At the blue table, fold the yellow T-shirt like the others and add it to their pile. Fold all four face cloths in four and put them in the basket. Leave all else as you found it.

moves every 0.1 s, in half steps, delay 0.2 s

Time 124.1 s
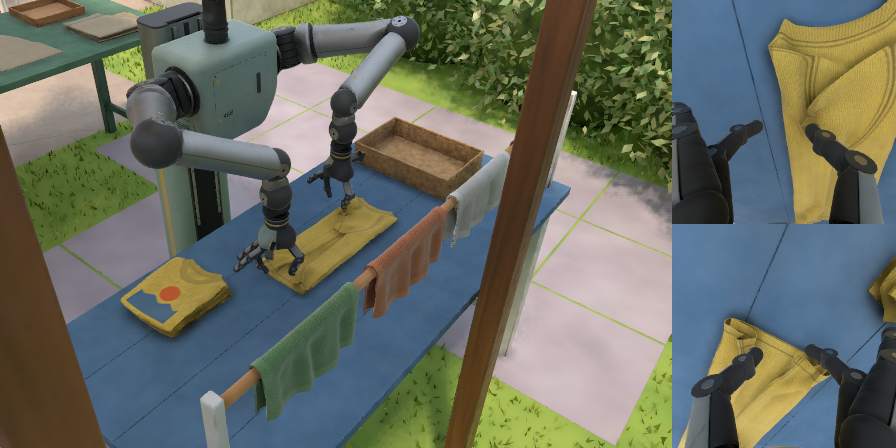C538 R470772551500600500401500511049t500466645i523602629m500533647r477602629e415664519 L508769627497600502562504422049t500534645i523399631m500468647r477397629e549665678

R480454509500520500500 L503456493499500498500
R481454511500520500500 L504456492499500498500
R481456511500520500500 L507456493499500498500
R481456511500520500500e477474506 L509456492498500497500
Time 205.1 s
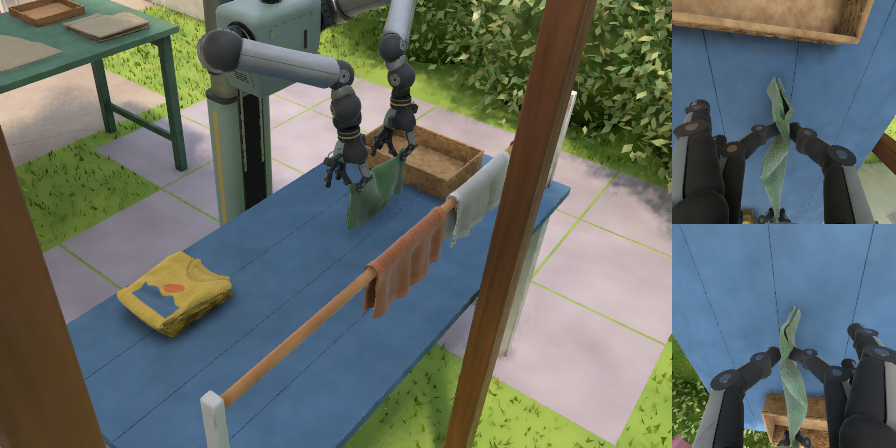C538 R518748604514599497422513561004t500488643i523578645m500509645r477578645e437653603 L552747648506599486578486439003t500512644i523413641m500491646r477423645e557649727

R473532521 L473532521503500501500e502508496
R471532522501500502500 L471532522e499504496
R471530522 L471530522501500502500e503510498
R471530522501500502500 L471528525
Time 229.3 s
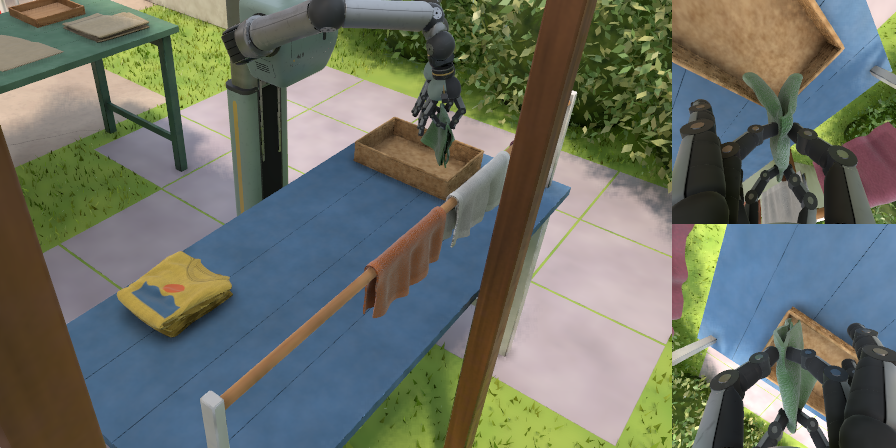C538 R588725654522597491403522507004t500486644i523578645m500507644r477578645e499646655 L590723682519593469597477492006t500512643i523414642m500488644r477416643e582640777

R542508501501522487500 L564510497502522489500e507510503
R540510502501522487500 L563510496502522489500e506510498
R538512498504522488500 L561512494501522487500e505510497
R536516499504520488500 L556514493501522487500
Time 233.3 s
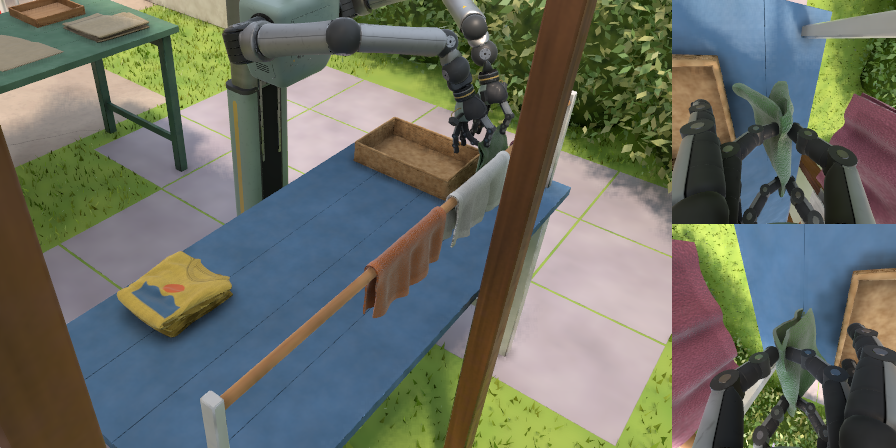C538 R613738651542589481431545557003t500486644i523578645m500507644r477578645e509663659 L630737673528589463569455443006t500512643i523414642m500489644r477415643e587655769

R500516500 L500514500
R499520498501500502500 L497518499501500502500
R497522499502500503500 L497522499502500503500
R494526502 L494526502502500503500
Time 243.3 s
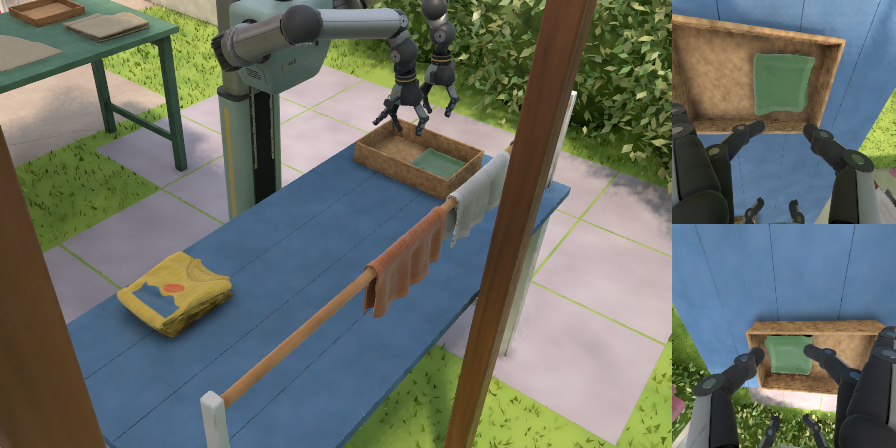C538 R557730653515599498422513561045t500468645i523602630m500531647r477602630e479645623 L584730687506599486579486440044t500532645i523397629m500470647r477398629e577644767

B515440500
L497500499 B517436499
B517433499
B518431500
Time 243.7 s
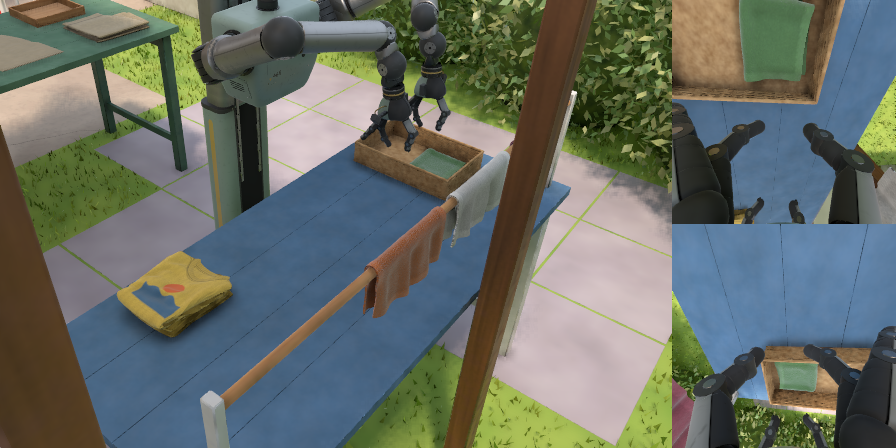C538 R547730629515599498422513560045t500468645i523602630m500531647r477602630e468645598 L573730663506599486579486440044t500532645i523397629m500470647r477398629e566644742

B517431500
B517432500
B517433500
B517435500
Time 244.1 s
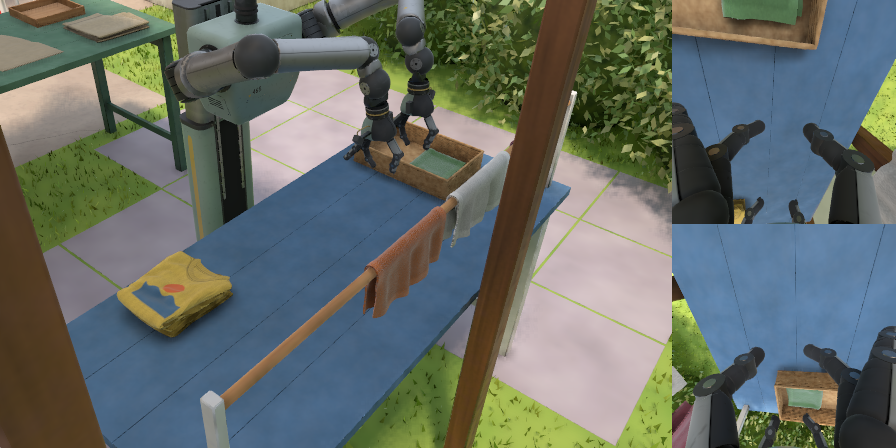C538 R534730600515599498422513561045t500468645i523602630m500531647r477602630e455645570 L560730634506599486579486440044t500532645i523397629m500470647r477398629e553644714

B516439499
B515442499
B513448500
B512454500
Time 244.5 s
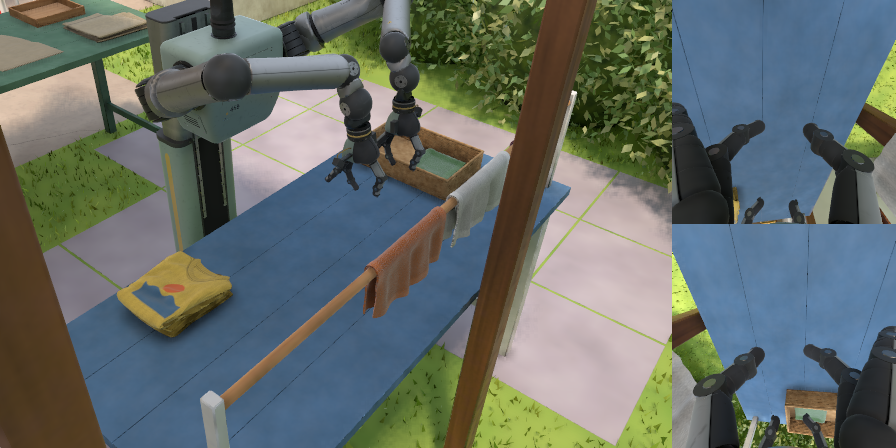C538 R522730574515599498422513561045t500468645i523602630m500531647r477602630e443645544 L549730608506599486579486440044t500532645i523397629m500470647r477398629e542644688

B510459500
B509466500
B507473500
B505480500
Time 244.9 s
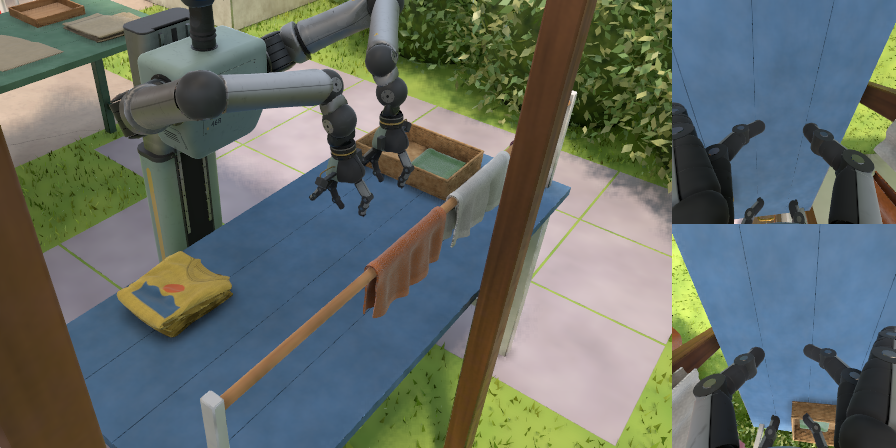C538 R514730555515599498422513561045t500468645i523602630m500531647r477602630e436645527 L540730589506599486579486440044t500532645i523397629m500470647r477398629e534644671

B503488500
hold
hold
hold
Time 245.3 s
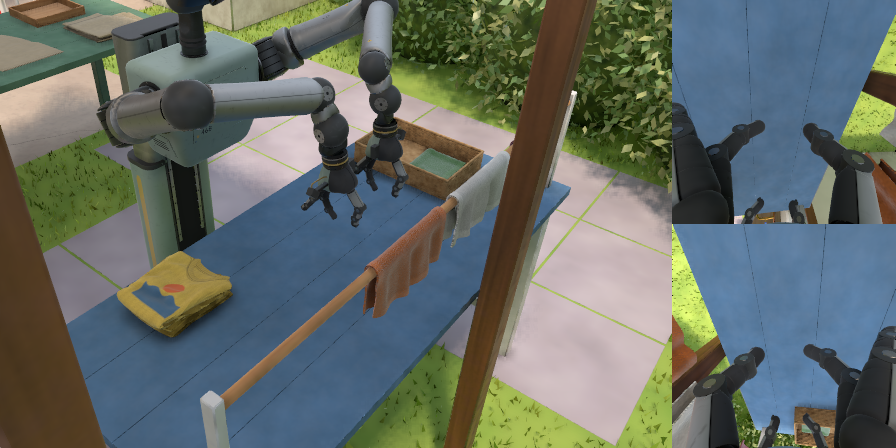C538 R511730548515599498422513561045t500468645i523602630m500531647r477602630e433645521 L537730582507599486579486440044t500532645i523397629m500470647r477398629e532644665

R497498499 L497498499
R495494493e493486505 L497494495
R496488491499500498500e490478507 L497488492499500498500
R497482488e486478505 L498482489
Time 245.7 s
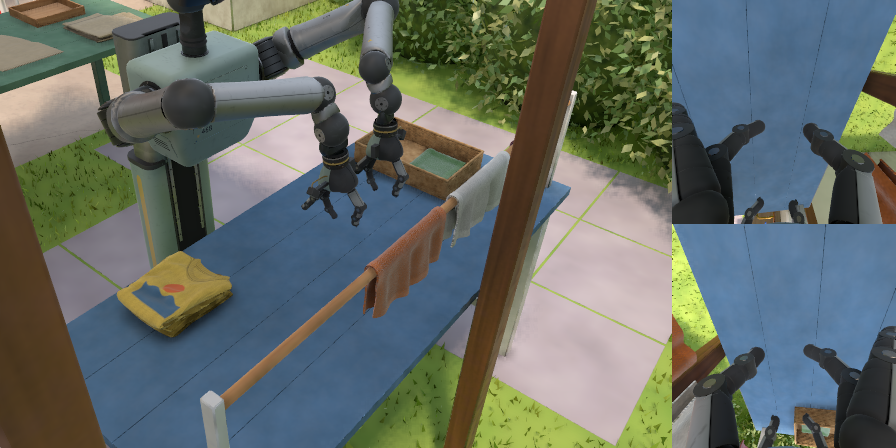C538 R511730548515599498422514561045t500468645i523602630m500531647r477602630e433644522 L537730582506599486579486440044t500532645i523397629m500470647r477398629e532644665

R495474482499500498500e483482500 L497474485497500499500
R493468476498500497500e479482498 L498468480496500498500
R493462468498500497500 L497462475496500498500
R494456463498500497500 L498454470495500496500
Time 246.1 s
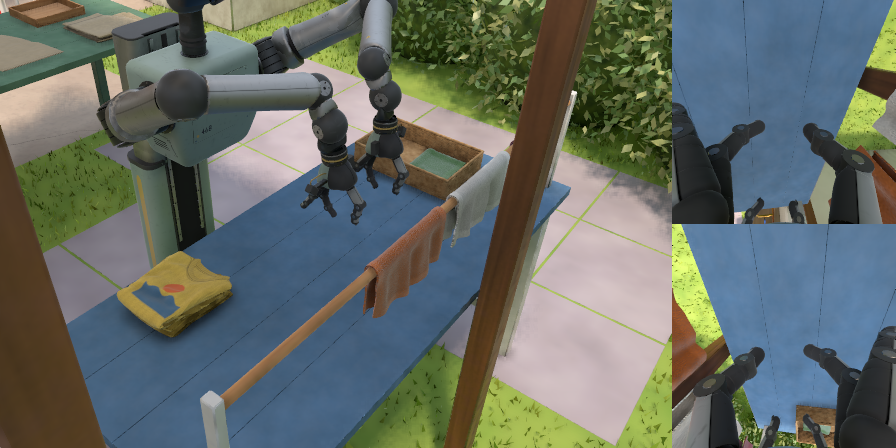C538 R510725545517599497422515560045t500468645i523602630m500531647r477602630e429639522 L537725580507599484578485440044t500532645i523397629m500470647r477398629e530642664

R495452457497500495500 L501452466495500496500
R497450453497500495500 L503450462495500496500
R498450451495500496500 L505450458495498496500
R500452447495502496500 L508452456495500496500
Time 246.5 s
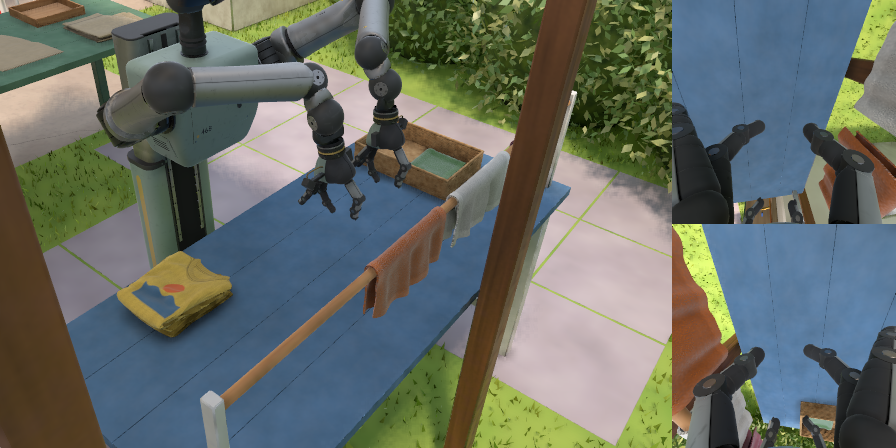C538 R510715536520598495422519560045t500468645i523602630m500531647r477602630e423635521 L538715573509598481578481440044t500532645i523397629m500470647r477398629e527638659

R503456444497502495500 L512456453495500496500
R505460443497500495500 L513458452493500497500
R508462441497500495500 L516462450493500497500
R511468439495500496500 L520466448495500496500
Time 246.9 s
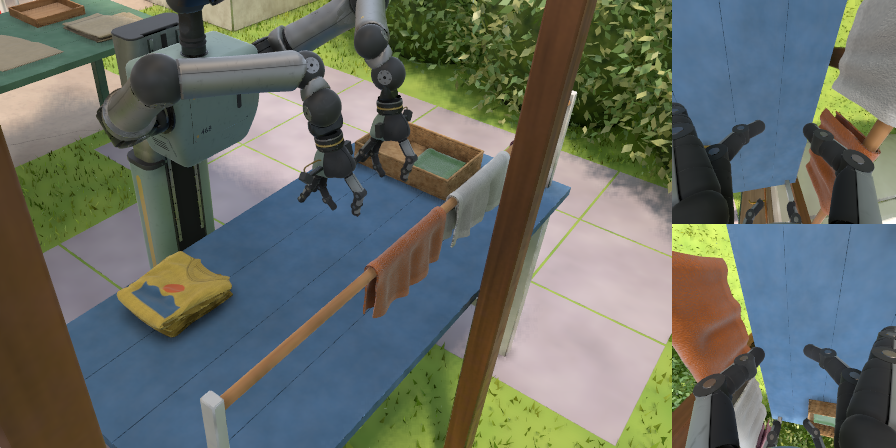C538 R511704522523597492423523560045t500468645i523602630m500531647r477602630e420632521 L540704561512597477578477442044t500532645i523397629m500470647r477398629e523634652

R515472437495500496500 L523472445495500496500
R517478437497500495500 L526478446494498495500
R521486435495500493500 L530486445492498496500
R523492438494500495500 L531492447493500497500e478508447
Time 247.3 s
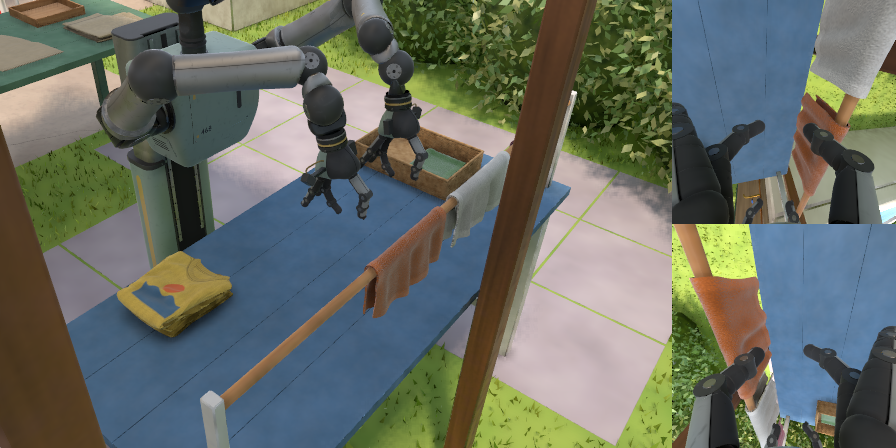C538 R513698510525596490424527559045t500468645i523602630m500531647r477602630e421632523 L545698551514596474577473443044t500532645i523397629m500470647r477398629e518633641

R525498441495500496500 L532498451495500496500
R524502447497500495500 L532500454495500496500
R522506454 L527506462495500496500
R519508460498502497500 L522506468495500496500
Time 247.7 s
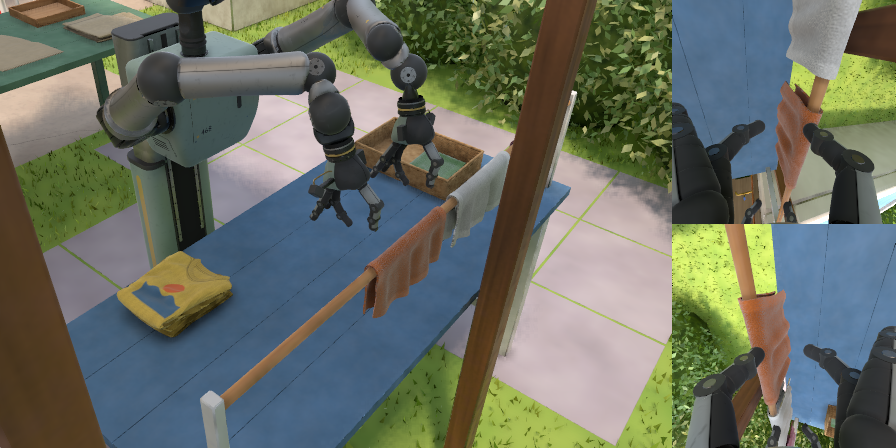C538 R518697496528595487425531558045t500468645i523602630m500531647r477602630e425634524 L551696539516594470577469444044t500532645i523397629m500470647r477398629e513636630

R515508473498500497500 L519506478
R512506479496500498500 L515506483498500497500
R507504485 L509504489
R503504493499500498500 L503504493
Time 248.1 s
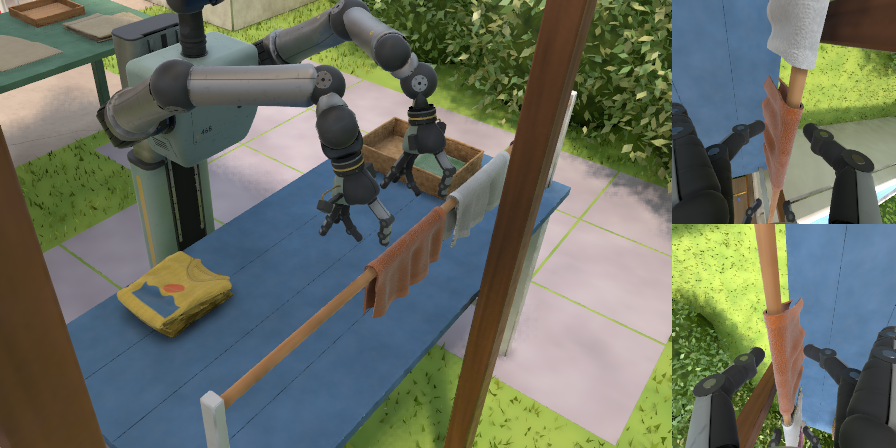C538 R522698488531594486425533558045t500468645i523602630m500531647r477602630e430637525 L557697532517593468577467445044t500532645i523397629m500470647r477398629e511640623

L502502499
R498500501
hold
hold
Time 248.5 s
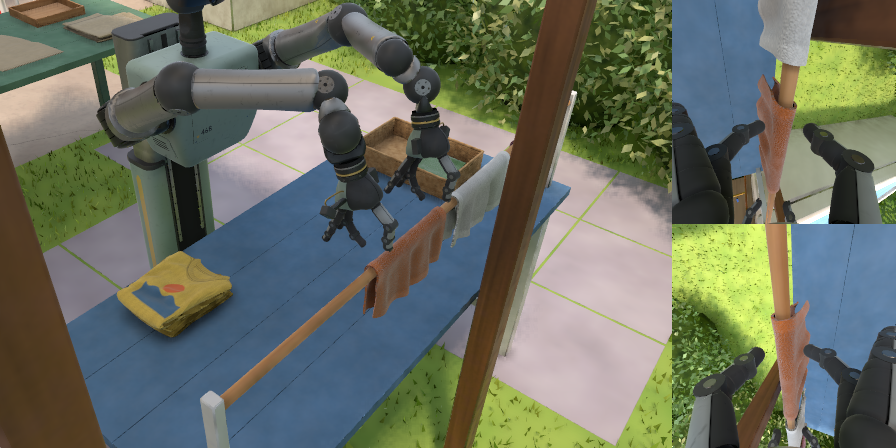C538 R523699486531594485426534558045t500468645i523602630m500531647r477602630e430638525 L558697530518593467576466445044t500532645i523397629m500470647r477398629e510640621

R498504501t500501500m500498500 L498504501t500499500m500501500
R500508500t500504499i500500499m500494499r500499501 L497508499
R502514499501500502500t500501500i500501499m500499500r500501499 L499512496499500503500
R503518498502500503500i500502498 L501516494501500504500
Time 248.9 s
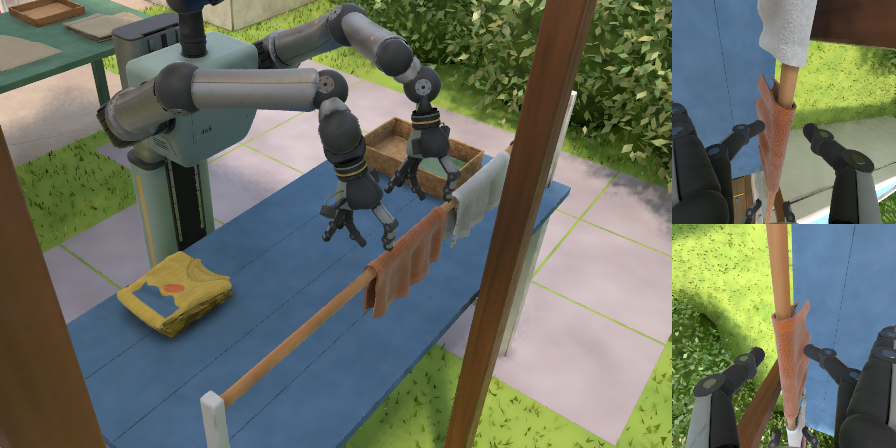C538 R524699486531594485426534558044t500468645i523602630m500530647r477602630e431638524 L558698530518593467576466445044t500532645i523397629m500470647r477398629e511641621

R503522498502500503500i500503497m500502500r500501499 L502522492502500503500
R503524498502500503500i500504497 L500524490504500502500
R503524498502500503500 L500524490504500502500
R503524498502500503500 L499522491502500503500
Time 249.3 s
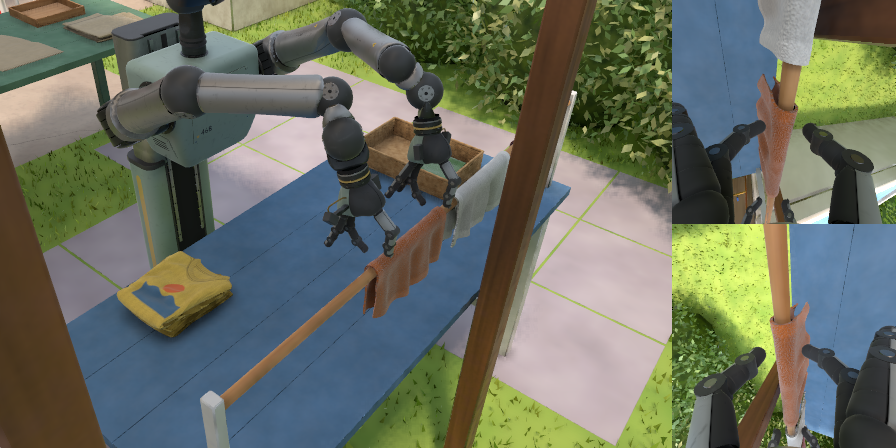C538 R524703485529595486425531558042t500469645i523600631m500529647r477603629e434641525 L558702528516594468577469445043t500531645i523397629m500471647r477398629e509645616

R503522498502500503500i500501499 L500522493502500503500
R503518498 L500518493
R502514499501500502500 L498514494501500502500
R500508500 L499508498
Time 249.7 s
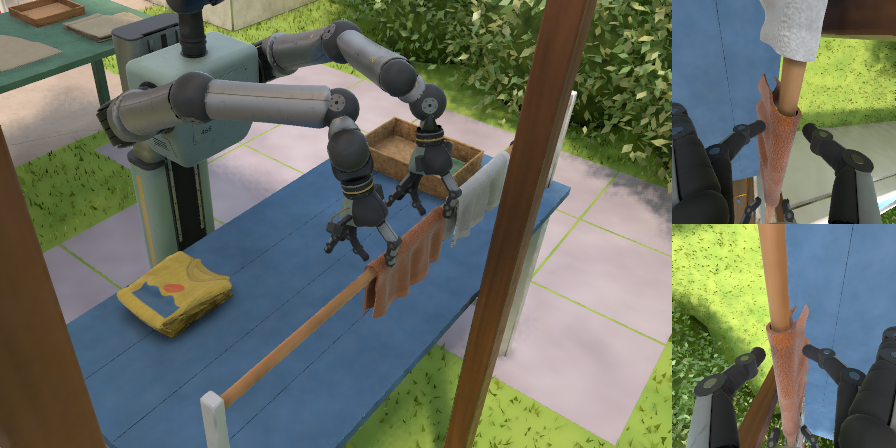C538 R526708484527596488424528559042t500469645i523603629m500529646r477603629e438644526 L559706526513595471578472444043t500531645i523397629m500471647r477398629e506649611

R499504503
hold
hold
Rt500502500m500499500 Lt500498500m500503500
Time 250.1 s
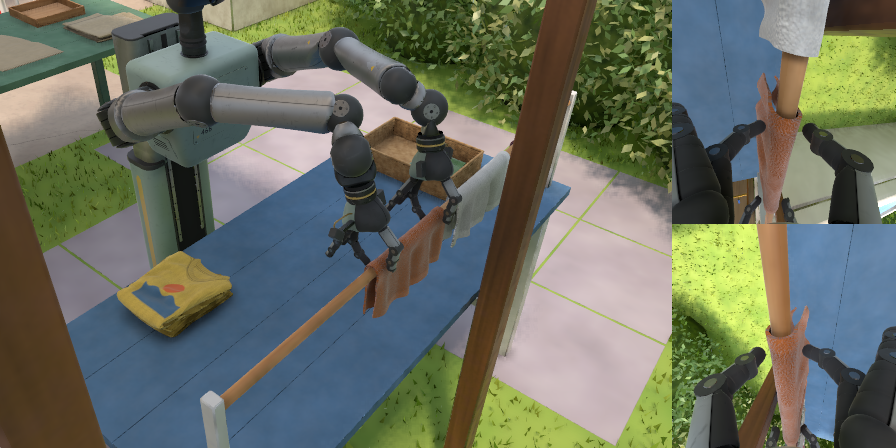C538 R526709484526596488424528559042t500469645i523603629m500529646r477603629e439645527 L559708525513595471578473444043t500531645i523397629m500471647r477398629e506651610

Rm500498500 Lt500496499i500501501m500505499
Rt500505499i500497503m500493499r500497503 Lt500493498i500503502m500510497r500502502
Rt500502500i500499500m500498500r500500501 Lt500498499i500501500m500502499r500500499
Rt500503499i500499501m500496499r500499501 Lt500499500i500499499m500500501
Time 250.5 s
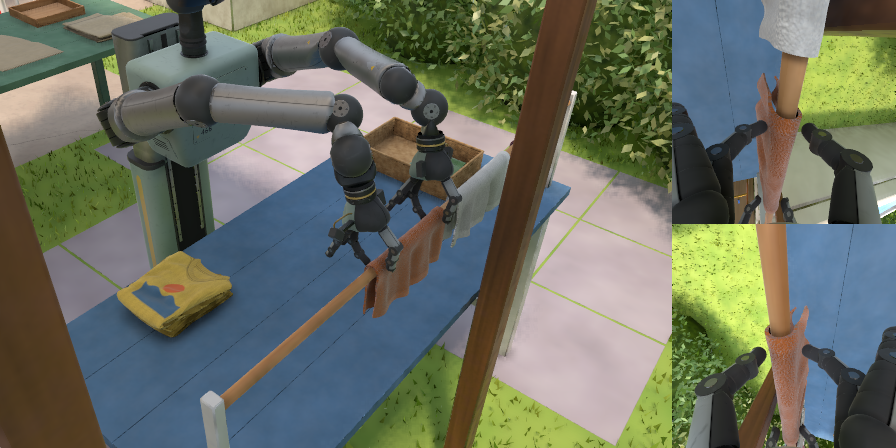C538 R526709484526596488424528559039t500471645i523603629m500527646r477603629e439645527 L559708525513595471578472444035t500528645i523398630m500475646r477398630e506651610

Rt500501500i500501499m500500501r500501499 Lm500500501r500499499
Ri500502498m500499500r500501499 Lt500497500i500501501m500506499r500499499
Rt500504499i500501499m500495499r500500499 Lt500499500i500500501m500501500r500497497
Rt500499500i500502498m500500501r500502498 Lt500497500i500501501m500504499
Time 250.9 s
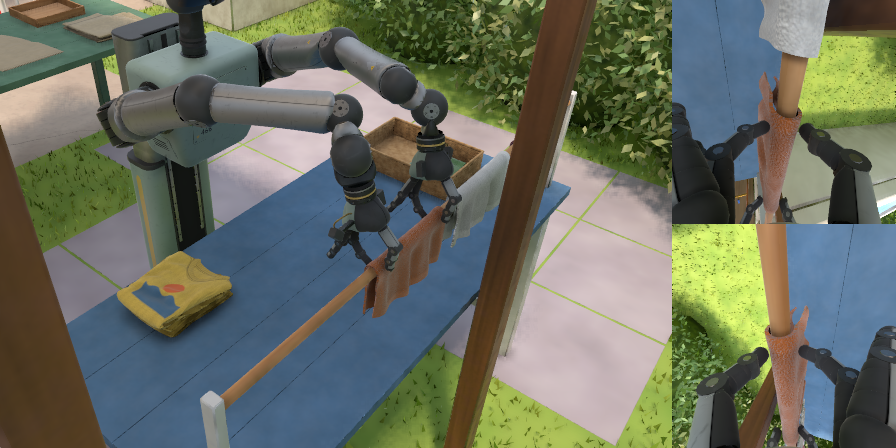C538 R526709484526596488424528559034t500473645i523601631m500525646r477601631e439645527 L559708525513595471578472444032t500527644i523397629m500477646r477400632e506651610

Rt500503499i500502498m500496499r500501499 Lt500500501i500499499m500497501r500496496
Rt500506499i500499500m500492498r500500499 Lr500497498
Rt500508498i500496504m500488496r500496503 Li500498498
Rt500507499i500494505m500490497r500494505 Lt500498500i500498498m500501500r500497497
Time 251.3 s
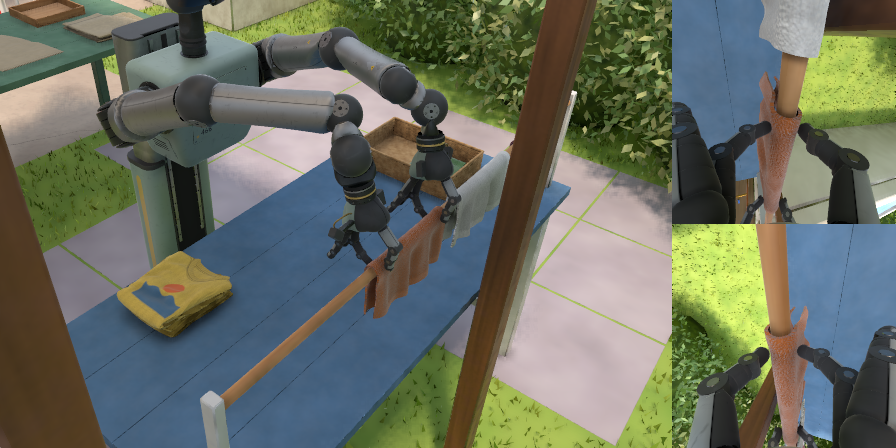C538 R526709484526596488424528559028t500475644i523599632m500521646r477599633e439645527 L559708525513595471578472444031t500526645i523400631m500477647r477401632e506651610

Rt500507499i500494504m500491498r500495504 Lt500497499m500504499
Ri500495504r500497502 Lt500494498i500500499m500509497r500502502
Ri500495503m500491497r500497502 Lt500497500i500497497m500503500r500499499
Rt500508498i500495503m500490497 Lt500499500i500497497m500501500
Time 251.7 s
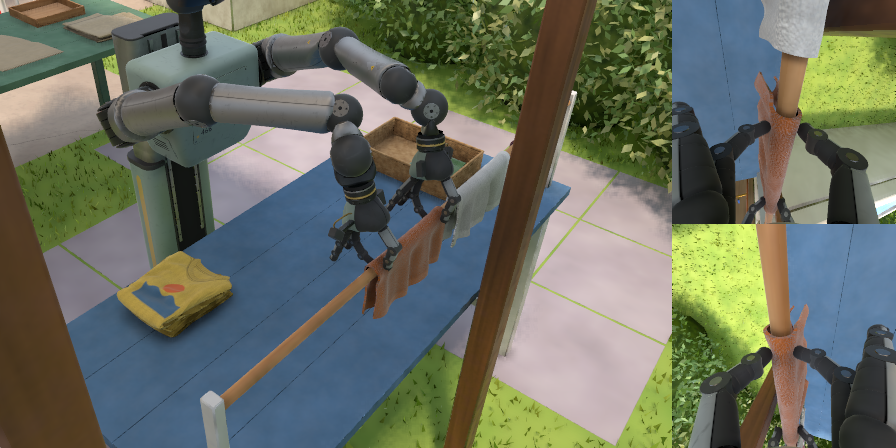C538 R526709484526596488424528559023t500478644i523592638m500518645r477591638e439645527 L559708525513595471578472444028t500523645i523401632m500478646r477398630e506651610

Rr500497502 Lt500497499i500497497m500506498r500501500
Ri500495503 Lt500493498i500501501m500512496r500503502
Ri500495503m500489497 Lt500492498i500504503m500513496r500505504
Li500505504r500505504
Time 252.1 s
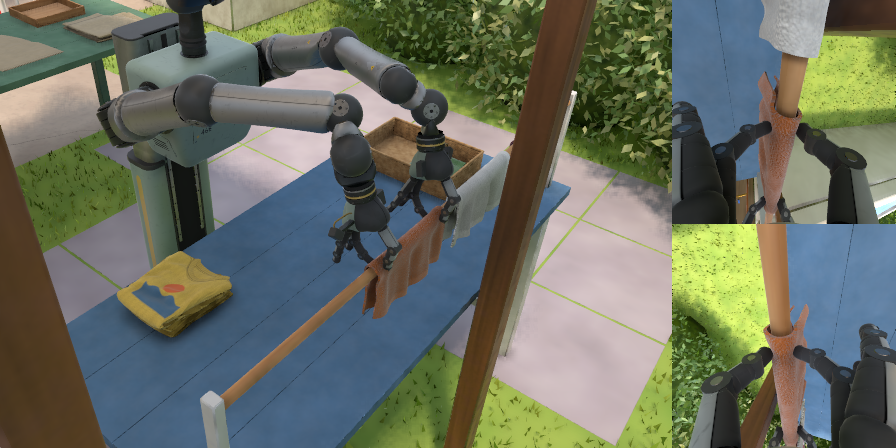C538 R526709484526596488424528559022t500478644i523587641m500518645r477588641e439645527 L559708525513595471578472444025t500522644i523403634m500479646r477403634e506651610

Li500506504r500504503
R497500502t500508498 Li500506504m500513496r500503502
R497498502 L498498504t500492498
R497498502i500499500 L498496504i500505503
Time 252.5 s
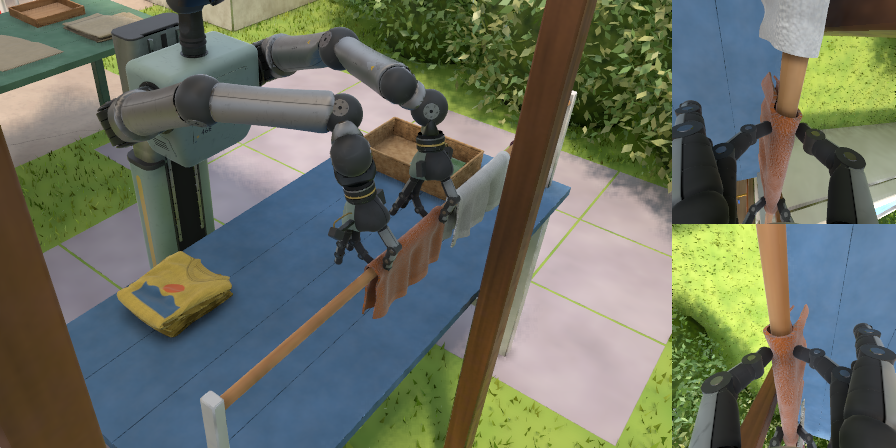C538 R526709484526596488424528559022t500478644i523583643m500518646r477587641e439645527 L559708525513595471578472444024t500521644i523409639m500480646r477409639e506651610

R497496502m500489496 L498494504i500505503r500502501
R497494502t500508498i500499500 L497492507i500505503r500503501
R497494502t500508498i500497501 L497492507i500504502r500503502
R497494502m500490497 L499494506i500503502m500513496r500504502
